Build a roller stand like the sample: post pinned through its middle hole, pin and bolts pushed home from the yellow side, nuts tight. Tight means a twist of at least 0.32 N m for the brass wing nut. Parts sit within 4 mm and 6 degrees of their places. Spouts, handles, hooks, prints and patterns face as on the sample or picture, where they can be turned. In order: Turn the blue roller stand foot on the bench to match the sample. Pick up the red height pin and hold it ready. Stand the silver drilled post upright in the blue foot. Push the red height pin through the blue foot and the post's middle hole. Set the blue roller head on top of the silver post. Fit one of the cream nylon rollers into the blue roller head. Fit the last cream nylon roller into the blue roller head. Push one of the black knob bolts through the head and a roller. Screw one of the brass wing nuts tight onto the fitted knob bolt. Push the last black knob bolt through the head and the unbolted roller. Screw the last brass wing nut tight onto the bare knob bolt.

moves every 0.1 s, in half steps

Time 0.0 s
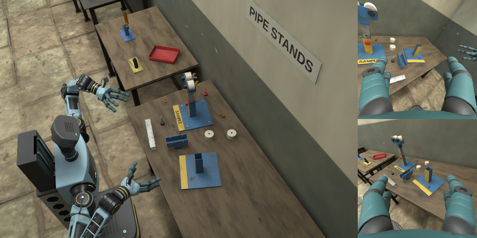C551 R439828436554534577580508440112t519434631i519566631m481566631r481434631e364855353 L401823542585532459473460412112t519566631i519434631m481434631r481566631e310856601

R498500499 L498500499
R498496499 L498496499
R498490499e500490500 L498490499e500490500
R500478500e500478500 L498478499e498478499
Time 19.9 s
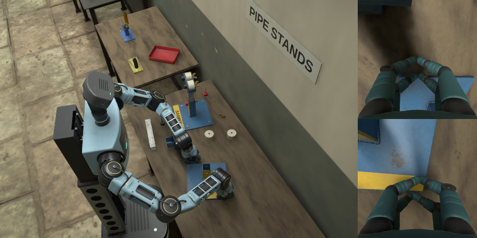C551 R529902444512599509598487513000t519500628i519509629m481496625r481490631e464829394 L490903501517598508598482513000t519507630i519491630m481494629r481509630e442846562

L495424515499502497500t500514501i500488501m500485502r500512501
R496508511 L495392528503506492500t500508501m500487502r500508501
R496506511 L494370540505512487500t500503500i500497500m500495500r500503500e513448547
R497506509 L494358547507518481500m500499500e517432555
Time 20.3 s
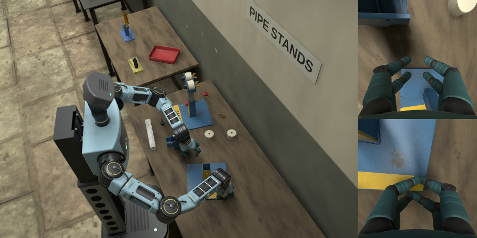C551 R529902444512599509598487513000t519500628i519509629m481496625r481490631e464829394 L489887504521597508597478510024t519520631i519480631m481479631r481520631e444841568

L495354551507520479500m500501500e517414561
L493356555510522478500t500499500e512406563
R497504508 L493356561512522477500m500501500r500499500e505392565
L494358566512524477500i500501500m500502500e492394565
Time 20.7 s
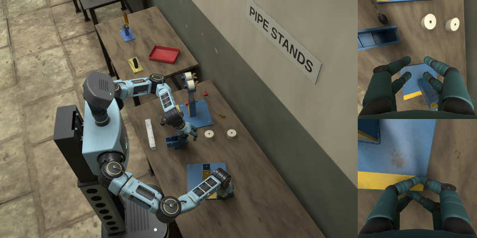C551 R529902444512599509598487513000t519500628i519509629m481496625r481490631e464829394 L488862512535593509594465496024t519520631i519480631m481480631r481520631e445826579

L494360572514524477500e478392569
R495504507 L494364576516526478500m500501500e464404566
R496502505 L495366581516526478500
L495370587517526481500
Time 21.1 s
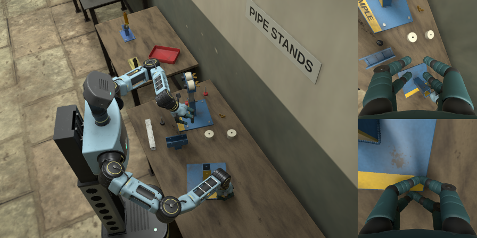C551 R529902444512599509598487513000t519500628i519509629m481496625r481490631e464828394 L488839524549587510586454479022t519519631i519481631m481481631r481519631e440809590

L495374594519524481500
R497502503 L497378601521524482500
L497384605520526484500
L500392610520526484500
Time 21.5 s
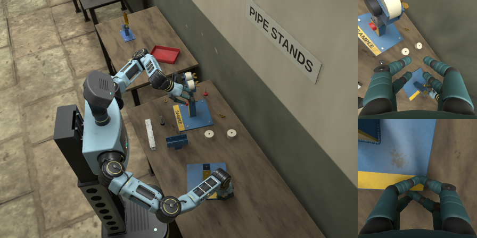C551 R529902444512599510598487513000t519500628i519509629m481496625r481490631e464828394 L488818541559580511576448461022t519519631i519481631m481481631r481519631e427801600

R497500501 L499398616522526486500
R497498501 L501408623523524489500
L502416628524524492500
R497494501 L504428635524524492500
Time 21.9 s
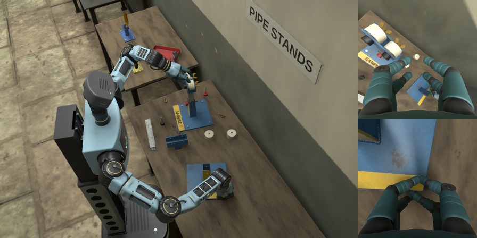C551 R529902444511599509598487513000t519500628i519509629m481496625r481490631e464828394 L489803558566574511567449446022t519519631i519481631m481481631r481519631e411798607

R498492499 L506440640524524493500
R498490499i500462471 L509458645525524496500
R498490499t500524483 L510474648524524498500
R499490497 L514498647523522500500
